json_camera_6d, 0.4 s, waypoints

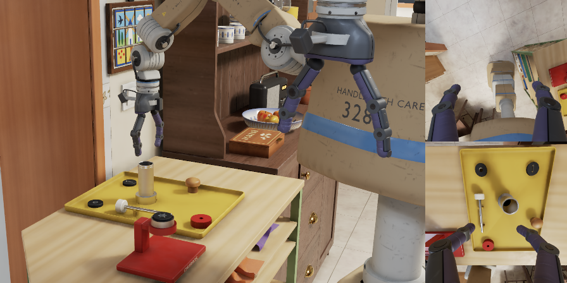R -171 12 1541, -2 96 28, 45 -24 86, 76, tips 0 -47 146, 0 46 147. L 152 -10 745, -2 96 28, -72 -21 66, 126, tips 0 75 146, 0 -74 147. Base. Camera 633, 2 -96 -28
{"right": {"position": [-0.171, 0.012, 1.541], "rotation": [-0.894, -0.144, 0.424, 0.448, -0.239, 0.862], "gripper": 0.076, "thumb": [0.000, -0.047, 0.146], "index": [0.000, 0.046, 0.147]}, "left": {"position": [0.152, -0.010, 0.745], "rotation": [-0.692, 0.195, -0.695, -0.722, -0.208, 0.660], "gripper": 0.126, "thumb": [0.000, 0.075, 0.146], "index": [0.000, -0.074, 0.147]}, "base": [0.000, 0.000, 0.000]}

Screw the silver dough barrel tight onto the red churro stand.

{"right": {"position": [-0.180, 0.031, 1.589], "rotation": [-0.929, -0.128, 0.346, 0.368, -0.254, 0.894], "gripper": 0.076, "thumb": [0.000, -0.047, 0.146], "index": [0.000, 0.046, 0.147]}, "left": {"position": [0.152, -0.010, 0.746], "rotation": [-0.692, 0.195, -0.695, -0.722, -0.208, 0.660], "gripper": 0.126, "thumb": [0.000, 0.075, 0.146], "index": [0.000, -0.074, 0.147]}, "base": [0.000, 0.000, 0.000]}
